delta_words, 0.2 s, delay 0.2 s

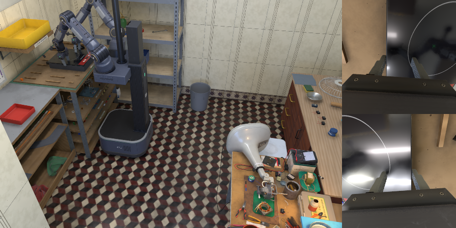R -868 1230 2519, -4 97 -22, 18 23 96, 62. L -910 1231 2295, 5 97 23, 17 -23 96, 61. Base. Camera 1316, 0 62 79, 100 -1 0

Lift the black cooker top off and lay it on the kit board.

R left 10 up 15 near 59 tipnear 1 close 2 L left 7 up 15 near 44 tipaway 1 close 1 B500500500
